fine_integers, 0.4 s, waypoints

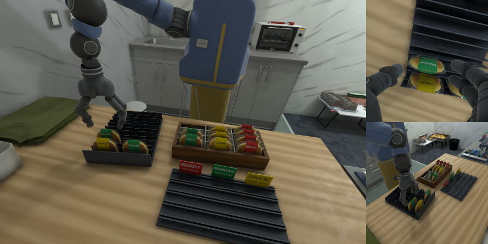R 763 -260 129, 1 0 -100, -42 91 0, 86, tips 0 -55 177, 15 53 178, -15 54 178. Base. Camera 1167 160 503, -79 -23 -57, -31 95 5
76318,-25981,12930,-6667,30648,-38,8585,0,-5497,17675,1517,5310,17802,-1517,5367,17790,0,0,0

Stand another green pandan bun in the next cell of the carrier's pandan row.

76297,-25965,9594,-6963,30660,95,8574,0,-5483,17650,1517,5303,17799,-1517,5369,17804,1,1,4
